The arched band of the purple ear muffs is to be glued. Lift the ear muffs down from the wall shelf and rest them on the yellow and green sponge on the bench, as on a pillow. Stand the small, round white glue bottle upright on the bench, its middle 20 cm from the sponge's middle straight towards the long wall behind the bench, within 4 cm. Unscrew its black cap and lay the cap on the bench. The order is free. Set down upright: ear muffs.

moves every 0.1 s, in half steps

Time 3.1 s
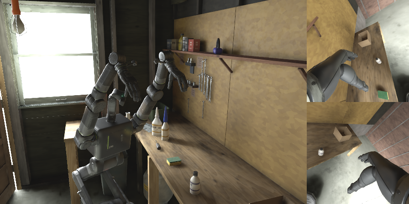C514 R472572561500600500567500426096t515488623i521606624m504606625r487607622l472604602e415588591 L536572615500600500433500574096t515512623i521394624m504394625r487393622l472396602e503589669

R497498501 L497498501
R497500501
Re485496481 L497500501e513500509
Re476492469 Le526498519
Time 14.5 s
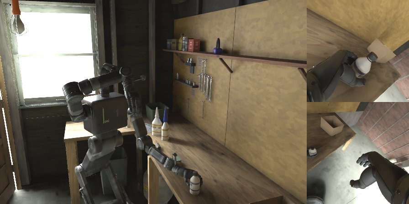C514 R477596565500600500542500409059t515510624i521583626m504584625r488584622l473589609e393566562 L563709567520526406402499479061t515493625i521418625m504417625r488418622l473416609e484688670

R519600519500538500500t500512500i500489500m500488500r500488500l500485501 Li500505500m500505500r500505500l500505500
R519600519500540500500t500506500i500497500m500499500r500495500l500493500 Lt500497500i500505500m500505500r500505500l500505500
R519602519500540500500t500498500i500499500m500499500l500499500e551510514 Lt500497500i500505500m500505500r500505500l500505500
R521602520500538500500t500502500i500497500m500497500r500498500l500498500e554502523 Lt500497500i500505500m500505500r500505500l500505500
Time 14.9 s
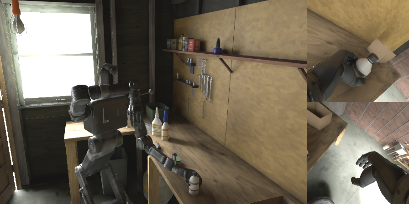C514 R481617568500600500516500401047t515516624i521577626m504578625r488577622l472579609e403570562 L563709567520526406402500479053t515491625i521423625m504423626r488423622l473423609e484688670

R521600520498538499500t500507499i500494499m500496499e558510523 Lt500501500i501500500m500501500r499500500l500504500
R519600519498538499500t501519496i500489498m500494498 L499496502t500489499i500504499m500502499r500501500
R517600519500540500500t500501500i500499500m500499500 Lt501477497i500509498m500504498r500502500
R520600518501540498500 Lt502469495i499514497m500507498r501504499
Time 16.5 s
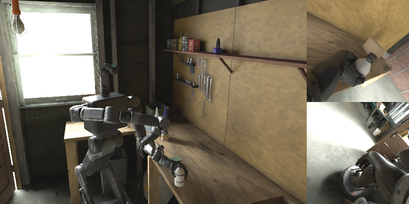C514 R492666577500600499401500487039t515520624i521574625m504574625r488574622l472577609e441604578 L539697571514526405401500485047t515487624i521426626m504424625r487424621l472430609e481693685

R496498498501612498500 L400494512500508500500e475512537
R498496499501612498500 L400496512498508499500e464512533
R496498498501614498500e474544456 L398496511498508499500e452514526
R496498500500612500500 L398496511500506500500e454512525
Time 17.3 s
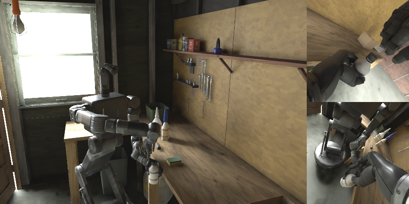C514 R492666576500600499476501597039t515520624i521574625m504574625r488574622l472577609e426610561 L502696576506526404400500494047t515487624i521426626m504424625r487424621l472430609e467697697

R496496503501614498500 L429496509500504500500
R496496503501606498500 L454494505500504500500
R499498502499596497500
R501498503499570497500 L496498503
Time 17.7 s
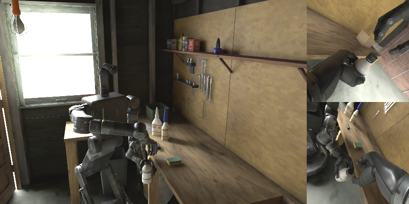C514 R491666576500600500554500584039t515520624i521574625m504574625r488574622l472577609e407607550 L491696577504526403400500496047t515487624i521426626m504424625r487424621l472430609e462698699

R500498504501536498500 L501498503
hold
hold
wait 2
R498496504
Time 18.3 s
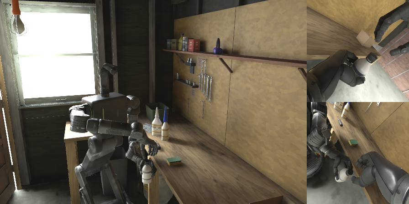C514 R491666576500600500561499579039t515520624i521574625m504574625r488574622l472577609e404605548 L491696577504526403400500496047t515487624i521426626m504424625r487424621l472430609e462698699

hold
R498496504
hold
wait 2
R499510502t500502500i500499500r500498500l500498500 L502496501503500499500
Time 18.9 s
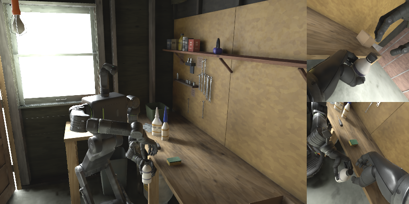C514 R491666577500600500561499579039t515520624i521574625m504574625r488574622l472577609e403605548 L491696577504526403400500496047t515487624i521426626m504424625r487424621l472430609e462698699

R499526502t500507499i500497500m500498500 L504496500505500498500
R499544502499500502500t500502500i500499500m500499500l500498500 L504496500505500498500
R501550503t500506499i500497499m500498499 L504496500505500498500
R500546504t500498500i500499500m500499500
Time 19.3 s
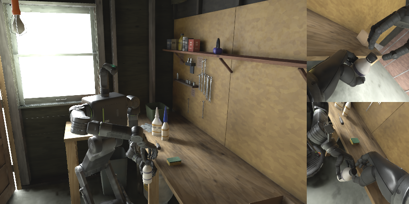C514 R491672577500600500561500579033t515524624i521572625m504573625r488572622l472575609e405608548 L492696577504529404400501496047t515487624i521426626m504424625r487424621l472430609e463698698

R499532502498502499500i500500501 L502496501
R499516502i500501501
hold
R499498502500500500500
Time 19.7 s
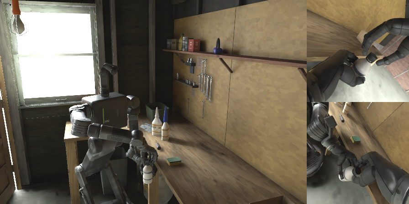C514 R491678577500600499561500579034t515523624i521572626m504572625r488572622l472574609e405610548 L492696576504530405400501496047t515487624i521426626m504424625r487424621l472430609e463698698

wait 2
Rt500504500i500493499m500495500r500495500l500495500
hold
Ri500494500m500495500r500495500l500495500
Rt500503500i500496500m500495500r500495500l500495500
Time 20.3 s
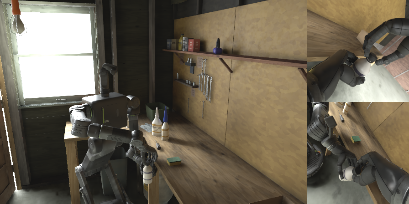C514 R491678577500600500561500579026t515526624i521566625m504568625r488568622l472570609e405610548 L493696576504530405400501496047t515487624i521426626m504424625r487424621l472430609e463698698

Ri500496500m500495500r500495500l500495500
Rt500503501i500494500m500495500r500495500l500495500
Rt500498500i500499500m500495500r500495500l500494500
Rt501506498i500497498m500499499r500495500
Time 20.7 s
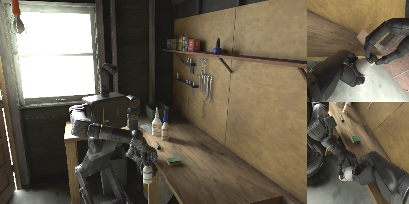C514 R491678577500600500561500579021t515527625i521563626m504563626r488562622l472564609e405610548 L492696576504530405400501496047t515487624i521426626m504424625r487424621l472430609e463698698

Rt502521493i499490496m500496498
Rt503532488i499485494m500494496
Rt503529489i499484495m500492497
Rt503528489i499482494m501490496r500499500l501499500
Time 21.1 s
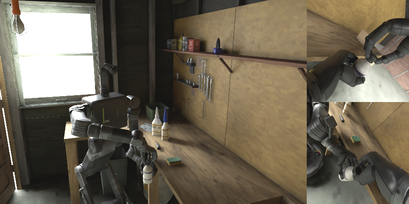C514 R491678577500600500561500579018t516531623i521563625m503564625r488558622l472561609e405610548 L493696576504530405400501496047t515487624i521426626m504424626r487424621l473430609e463698698

Rm501489496
Rt502524491i499483494m501490496
Rt501521493i500485495l500499500
R499498502500498500500m501491497
R499498502500484500500
R499498502500466500500
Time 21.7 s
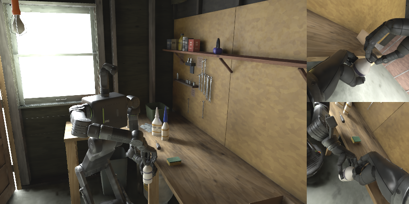C514 R491678577500600500561500580018t516530624i522562625m504563625r488557622l473559609e405611548 L493696576504530405400501496047t515487624i521426626m504424626r487424621l473430609e463698698

R499498502500446500500
R499498502499428502500t500523492
R500498500499410502500t498526490i498483494
R500498500499398502500t497529487i498480492m500492496 Li499516496m501510497r500504500l500501500
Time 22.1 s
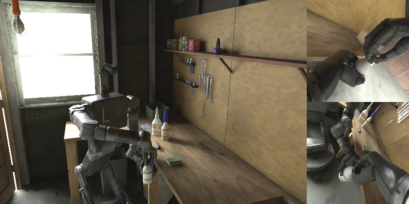C514 R491678576500600500525500597017t520531624i522563626m504561625r488557622l473559609e416616553 L492696576504530405400502496047t515488624i521426626m504425625r487424621l473430609e463698698

R500498500500392500500t497531486i499478491m500491496
R499496502500388500500t497531486
R501496503497388501500
R501498503497388501500t500530487i498479492m501489495
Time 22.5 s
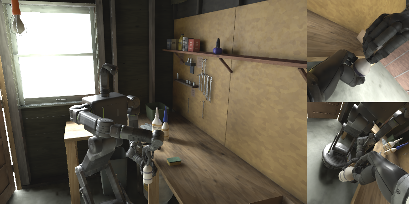C514 R492678576500600500445500583017t515531623i522563626m503564626r488557622l473559609e434618568 L493696576504530405400501496047t515488624i521426625m504425625r487424622l472430609e463698698

R500498500497390501500
R500496500499390502500
R500496500497390501500
R500498500498390499500
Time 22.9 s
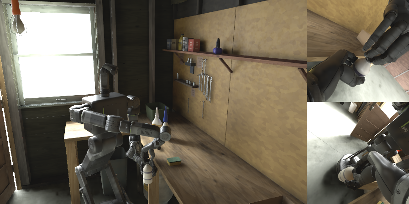C514 R492678576500600501405499533017t514531623i521563626m503564626r488557622l473559609e443616579 L493696577504530405400501496047t515488624i521426625m504425625r487424622l472430609e463698698

R498498499498390499500e492480489
R499498502500390500500e484498475
R499498502500390500500m502487494e476508464
R499496502500390500500
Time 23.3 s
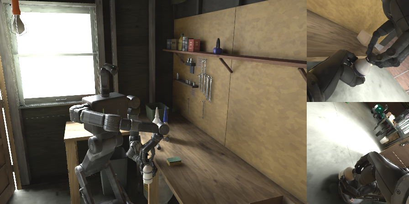C514 R492678576500600500413500450017t514531623i521563626m503564626r488557622l473559609e441614575 L493696577504530405400501496047t514488624i521426625m504425625r487424622l472430609e463698698

R499496502500392500500e464480458
R499496502500392500500e462456461
R498498504500390500500
R498496504500390500500
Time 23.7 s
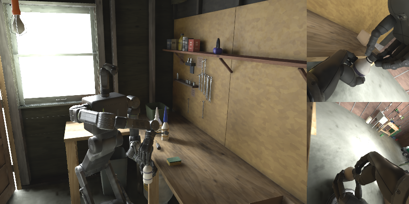C514 R493677577500600500471500404017t514531623i521563626m504564626r488557622l473559609e433607567 L493696576504530405400501496047t515488624i521426625m504425625r487424622l473430609e463698698

R495500504500392500500e439478449
R496498503500392500500
R496498503500390500500
R496498503502392501500
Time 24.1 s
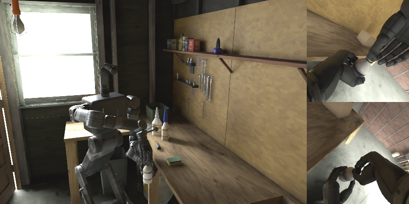C514 R492677577500600499545499411017t514531623i521563626m504564626r488557622l473559609e420603557 L493696576504530405400501496047t515488624i521426625m504425625r487424622l473430609e463698698

R495498502502392501500
R496498500500394500500
R496498500500404500500
R498496499500420500500 Lt503471495r500505499
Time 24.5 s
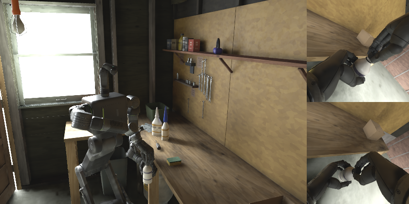C514 R492677577500600499589500455017t514531623i521563626m504564626r488557622l473559609e404602549 L492696576504530405400501496047t515488624i521426625m504425625r487424622l473430609e463698698

R500492500503452499500t504530487
R502490501
R502492501
hold
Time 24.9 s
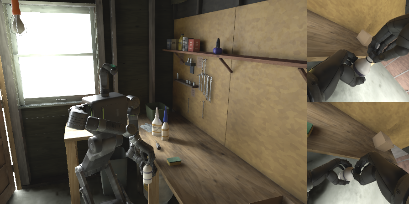C514 R491676577500600500599500483017t514531623i521563626m505564626r488557622l473559609e401601548 L492696576504530405400501496047t516488624i521426625m504425625r487425622l473430609e463698698

hold
hold
R499482502499506502500
R499466502499512502500
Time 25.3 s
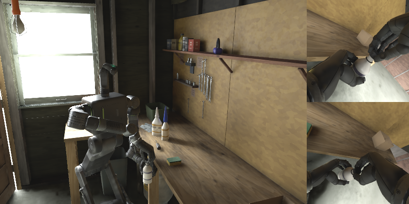C514 R492674577500600500598500480017t514531623i521563626m505564626r488557622l473559609e401600548 L492696576504530405400501496047t516488624i521426625m504425625r487425622l473430609e463698698

R501448503498524499500
R499446502498532499500e507462513 L503496506
R499460502500524500500 L518494521500492500500e509502512
R499482502 L536494542500484500500e526498523
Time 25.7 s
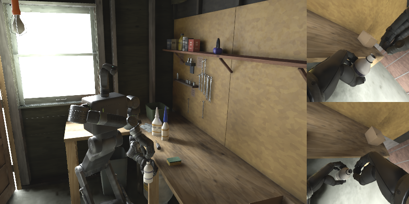C514 R491666577500600500593500464017t514531623i521563626m505564626r488557622l473559609e402594550 L495696579507530405400501493047t516488624i521426625m504425625r487425622l473430609e464698699

L555492562500478500500e526496537
L569488574498474499500t501471495e512496541
L574488581500470500500e500498541
L573490583500468500500e498498538
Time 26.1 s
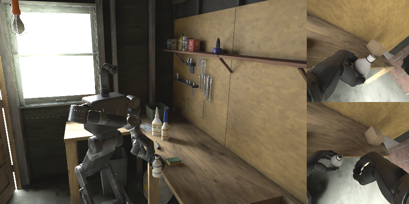C514 R492666577500600500593500465017t514531623i521563626m505564626r488557622l473559609e402593550 L509694593524530408403501475047t515488624i521426625m504425625r487425622l473430609e467697706

L574490581500468500500e498496533
R503500504 L575490580500468500500e499496531
R517512519500496500500 L577488581500470500500e503496529
R533528536500490500500t505529487i499479491 L577490581500470500500
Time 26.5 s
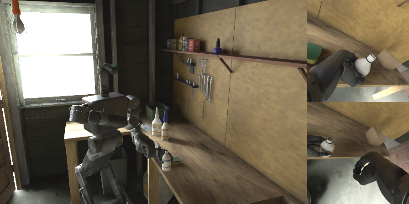C514 R494668579500600500594500466017t515531623i521563626m505564626r488557622l473559609e403594551 L525693610543530415411501455047t515488624i521426625m504425625r487425622l473430609e467696713

R552544556500484500500 L577492581500470500500
R566552568500482500500 L577494581500470500500
R572558573500480500500 L577496581500470500500
R572558573498480499500 L577496581500472500500
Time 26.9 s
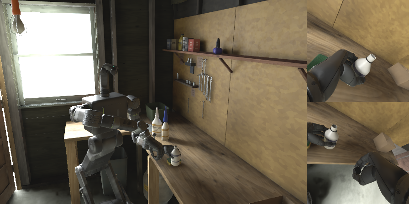C514 R507678592499600500598501478017t516531623i521563625m505563625r488557622l473559609e418601556 L542692626559530425422501438047t515488624i521426625m504425625r487425622l473430609e467696717

R570558572499480497500 L577498581500472500500
R569558574501480498500 L575498580500472500500e516494513
R569558574501480498500 L573500579500472500500e520494513
R570558572501480498500e562574561 L575500580501474498500e523492512
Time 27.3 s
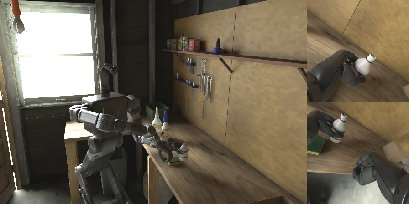C514 R519689605499600500600501490017t516531623i521563625m505563625r488557622l473559609e434611567 L556692640571530436433501426047t515488624i521426625m504425625r487425622l473430609e470695720

R569558570499480497500e550600559 L577502581500474500500e523494508
R564560567499482497500t502530488e538616564 L576500578500474500500e525494504
R555566557500484500500e528618570 L576502578500474500500e529494502
R544570545500486500500e520610572 L574504577501474498500e530494500
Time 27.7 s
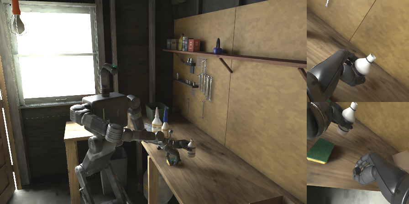C514 R534703620499600500600501505017t516530624i521562625m505563625r488557622l473559609e442632580 L574694659582530451448501414047t515488624i521426625m504425625r487425622l473430609e475693721

R525578525e505598562 L572508576501476498500e529494497
R509578512499496497500e496578548 L566516568500478500500e528494495
R498566499 L546538550500484500500t500471494i500516496e517496493
R496546498 L524556527500490500500e507500492
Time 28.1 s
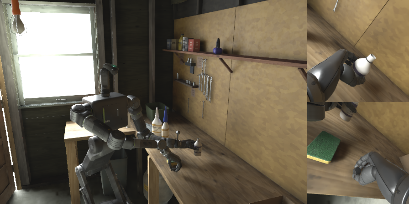C514 R537716623499600500600501508017t516530624i521562625m505563625r488557622l473559609e443648590 L586698671588529462459501409047t515488624i521426625m504425625r487425622l473430609e480692721

R497528496 L508556511
R498516499e498516512 L499540502500498500500
Re498512508 L496522500
L496512498
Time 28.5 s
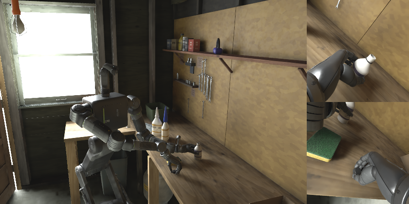C514 R537721622500600500600500507017t516530624i521562625m505563625r488557622l473559609e442651592 L587708672588529464462501408047t514488624i521427625m504425625r487425622l473430609e479693719

L498502499
hold
hold
Rt501517495i499490497m500494498 L497500501t501485499i500508499m500505499r500502500
R496496498t500499500i500499500m500499500 Lt499500500i500501500m500501500r500500501
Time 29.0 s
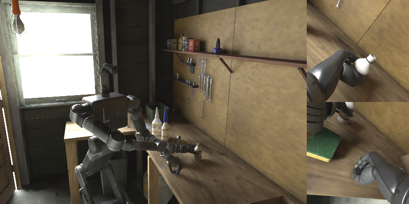C514 R537721622500600500600500507018t516530624i521562625m505563625r488557622l473559609e442651592 L587708672588529464461501408047t515488624i521426625m504425625r487424622l473430609e479693719

Ri500501500m500501500r500501500l500501500 Lt500501500i500499500m500499500r500499500l500499500
R498494499t500499500i500502500m500502500r500502500l500502500 Lt499501500i500499500m500498500r500498500l500498500
R500492500t500499500i500502500m500503500r500503500l500503500 Lt499501500i500498500m500498500r500497499l500497500
R500490500t500498500i500503500m500503500r500504500l500504500 Lt499502500i500498500m500497500r500497500l500496500
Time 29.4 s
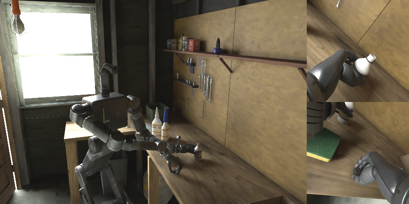C514 R537720622500600499600500507023t515527624i521565625m504565625r488560622l472561609e442651592 L587708672588530464461501408053t515491624i521424626m504422626r487422622l473428609e479693719

Rt500492500i500509500m500509500r500509500l499512500 Lt500506500i500489500m500491500r500491500l500488500
Rt500493500m500507500r500509500l499513500 Lt500510500i500484500m500486500r501486500l500481499
Rt500495500r500510500l501510500 Lt501507500i500487500
Rr500508500l501505500 Lt500502500
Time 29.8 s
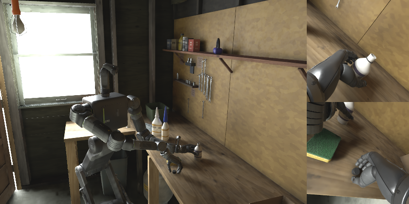C514 R537719622500600500600500507038t515520624i521573625m504573625r488570622l472574609e442650591 L587709672588530464461501408076t515500625i521409626m504409626r487408622l472409608e479693719

Rr500505500
Lt500499500l500499500
Ll500499500
R496496498 Ll500498499
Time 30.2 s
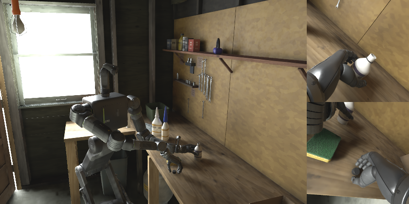C514 R537719622500600500600500507038t515520624i521574625m504573625r488574622l473575609e442650591 L587709672588530464461501408075t515499625i521408626m504408626r488407622l472408608e479693719

hold
hold
hold
R498494499e504488502 L498492499e485502482
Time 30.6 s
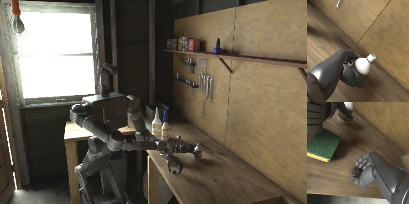C514 R537719622500600500600500507038t515520624i521574625m504573625r488574622l473575609e442650591 L587708672588530464461501408075t515499625i521408626m504408626r488407622l473410609e479693719

R498478499e508460502 L498476499e455502448
R498460499e511434501 L496460498e436490417
R498446499e511422504 L496448498e435476405
R496448500e509426505 L498448499e446464407
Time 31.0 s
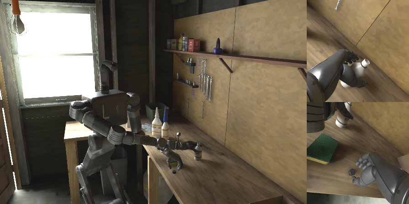C514 R537711622500600499600500507038t515520624i521574625m504573625r488574622l473575609e443639591 L587701672588530463461501408075t515499625i521408626m504408626r488407622l473410609e468691706

R497456501e509436509 L497456501e457458413
R497472501e508452511 L497470501e465462417
Re507474508 L497488501e477478437
Le489494466
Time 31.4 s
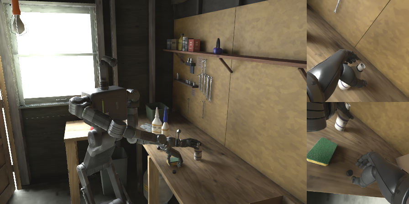C514 R537707622500600500600500507038t515520624i521574625m504573625r488574622l473575609e445629592 L587696672588530463461501408075t515499625i521408626m504408626r488407622l473410609e461684690

L497498501
hold
hold
R498478499e497498494 L480486507e488504521
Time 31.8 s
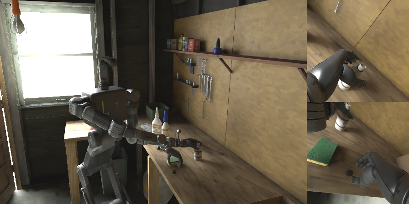C514 R537707622500600500600500507038t515520624i521574625m504573625r488574622l473575609e445629592 L587696672588530463461501408075t515499625i521408626m504408626r488407622l473410609e460684689

R498456499e493496483 L460474515e473506545
R496434495500502500500e489492474 L445452522503500499500e470506572
R491424488500504500500e485494469 L445428522e483502589
R485424469500508500500e479492459 L460404515505500498500e517498594
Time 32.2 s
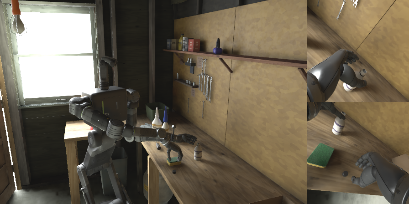C514 R536694620500600500600500506038t515520624i521574625m504573625r488574622l473575609e443628587 L577686676588530464462502408075t515499625i521408626m504408626r488407622l473410609e455685701

R479434450500512500500e475484450 L480388507508498498500e551492587
R475444434500516500500e471478445 L497380505513498498500e575488575
R472450426500518500500 L504380509515498497500e575486550
R470454422502518501500 L507380515515500497500e561490513
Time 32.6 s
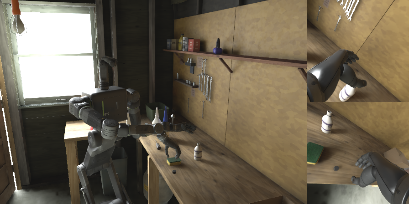C514 R531683608500600499600500494038t515520624i521574625m504573625r488574622l473575609e437624576 L577663678589532468463511408075t515499625i521408626m504408626r488407622l473410609e467683715

R470452422502518501500 L509380521515498497500
R469454424500520500500 L512380525516498495500
R470454426500520500500 L514380528518498496500e576480503
R474464440500516500500 L516384529518498496500e582474508
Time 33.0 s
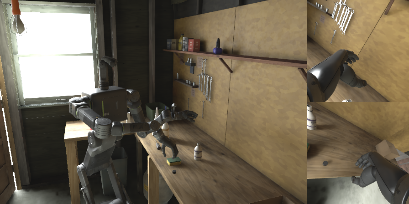C514 R525675592500600500598500481038t515520624i521574625m504573625r488574622l473575609e429619566 L580640684590533473464522409075t515499625i521408626m504408626r488407622l473410609e480681714

R481472455500510500500 L518382530518498496500e587468507
R488486475500506500500 L516382529516498495500e587462504
R494492490 L515382531516498495500e588454505
L514384528518496496500e586448506
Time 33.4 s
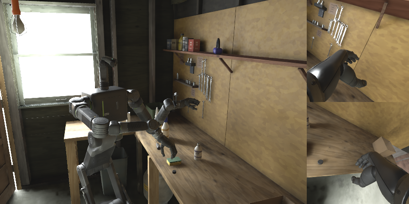C514 R524672588500600500597500477038t515520624i521574625m504573625r488574622l473575609e426617563 L583620689591534477466532412075t515499625i521408626m504408626r488407622l473410609e497673715

L514384528518496496500e586440506
L512382527518498496500e584432509
R497498501 L511382529516498495500e577428513
L513382530516498495500e572422514
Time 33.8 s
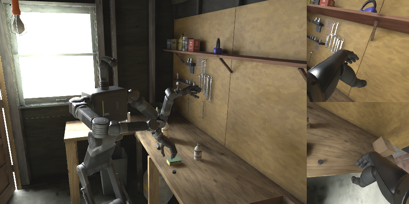C514 R524672588500600500597500477038t515520624i521574625m504573625r488574622l473575609e426617563 L587594696593534484469545416075t515499625i521408626m504408626r488407622l473410609e514660717

L514384528518498496500e565418515
L514384528518498496500e558416518
L513384530518498496500e552410522
L512386532519498494500e542412523
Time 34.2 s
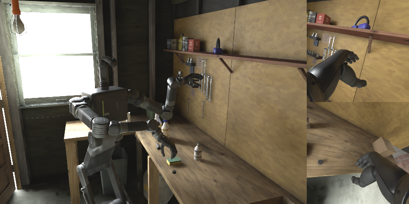C514 R524672588500600500597500477038t515520624i521574625m504573625r488574622l473575609e426617563 L591572702593534489471556422075t515499625i521408626m504408626r488407622l473410609e526643720

L512384532519498494500e535414524
L512386532521498495500e527412526
L513384534521498495500e521412528
L514386537522498494500e514414528
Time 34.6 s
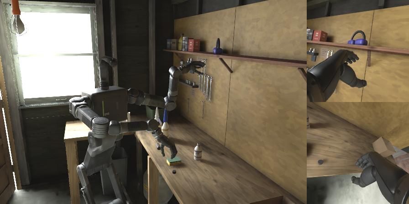C514 R524672588500600500597500477038t515520624i521574625m504573625r488574622l473575609e426617563 L595550709594532496474567431075t515499625i521408626m504408626r488407622l473410609e533624725

L515386540524498493500e510424519
L513388543526496494500e508430511
L515390544527496492500e505430507
L515392547529498493500
